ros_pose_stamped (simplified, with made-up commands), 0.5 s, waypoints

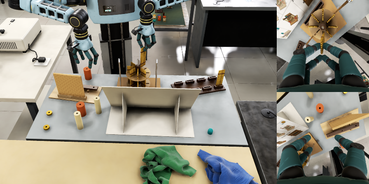R 404 -198 1062, 0 0 -100, -70 -72 0, 59, tips 19 -38 131, 19 38 131, -19 38 131, -19 -38 131. L 345 111 1067, 0 0 -100, -86 -51 0, 0, tips 19 5 130, 19 -10 130, -19 -6 130, -19 4 130. Base. Camera 1461 -152 1754, -74 15 -65, 20 98 -1
right_pose: {position: {x: 0.4035, y: -0.1975, z: 1.0616}, orientation: {x: -0.926, y: 0.377, z: 0.001, w: 0.002}}
right_gripper: {position: 0.0595}
right_thumb: {thumb_x: 0.0190, thumb_y: -0.0379, thumb_z: 0.1311}
right_index: {index_x: 0.0186, index_y: 0.0378, index_z: 0.1314}
right_middle: {middle_x: -0.0186, middle_y: 0.0380, middle_z: 0.1309}
right_ring: {ring_x: -0.0186, ring_y: -0.0376, ring_z: 0.1307}
left_pose: {position: {x: 0.3447, y: 0.1111, z: 1.0673}, orientation: {x: -0.870, y: 0.493, z: 0.000, w: 0.002}}
left_gripper: {position: 0.0000}
left_thumb: {thumb_x: 0.0190, thumb_y: 0.0054, thumb_z: 0.1298}
left_index: {index_x: 0.0186, index_y: -0.0101, index_z: 0.1303}
left_middle: {middle_x: -0.0186, middle_y: -0.0060, middle_z: 0.1298}
left_ring: {ring_x: -0.0186, ring_y: 0.0037, ring_z: 0.1301}
base: {forward: 0.0000, left: 0.0000, turn_left: 0.000}

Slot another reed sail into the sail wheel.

right_pose: {position: {x: 0.4035, y: -0.1975, z: 1.0615}, orientation: {x: -0.926, y: 0.377, z: 0.001, w: 0.002}}
right_gripper: {position: 0.0599}
right_thumb: {thumb_x: 0.0190, thumb_y: -0.0385, thumb_z: 0.1312}
right_index: {index_x: 0.0186, index_y: 0.0380, index_z: 0.1314}
right_middle: {middle_x: -0.0186, middle_y: 0.0379, middle_z: 0.1310}
right_ring: {ring_x: -0.0186, ring_y: -0.0378, ring_z: 0.1308}
left_pose: {position: {x: 0.3448, y: 0.1103, z: 1.0618}, orientation: {x: -0.870, y: 0.492, z: 0.000, w: 0.001}}
left_thumb: {thumb_x: 0.0189, thumb_y: -0.0134, thumb_z: 0.1184}
left_index: {index_x: 0.0186, index_y: 0.0229, index_z: 0.1083}
left_middle: {middle_x: -0.0186, middle_y: 0.0233, middle_z: 0.1093}
left_ring: {ring_x: -0.0186, ring_y: -0.0262, ring_z: 0.1086}
